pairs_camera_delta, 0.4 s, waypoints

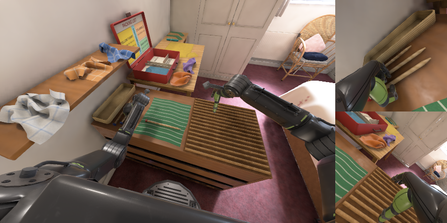R 259 -48 624, 0 64 77, 21 -75 63, 96, tips 15 -12 123, 21 106 124, 4 106 125, -13 107 122, -28 104 102. L -242 20 783, -5 63 78, 95 26 -15, 10, tips 17 -29 106, 17 -65 108, 6 -43 74, -10 -40 66, -21 -39 59. Base. Head 12 50. Camera 1316, 0 -64 -77

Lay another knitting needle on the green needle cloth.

R: position x=+0 y=+0 z=+0 | L: position x=+2 y=+8 z=+8 rotation rx=+0.1 ry=+0.0 rz=+0.1 grip=-3 thumb thumb_x=+0 thumb_y=-2 thumb_z=+0 index index_x=+0 index_y=+2 index_z=+0 middle middle_x=+0 middle_y=+0 middle_z=+0 ring ring_x=+0 ring_y=+0 ring_z=+0 little little_x=+0 little_y=+0 little_z=+0 | base forward=+0 left=+0 turn_left=+0.0 | head pan=-0.1 tilt=+0.0
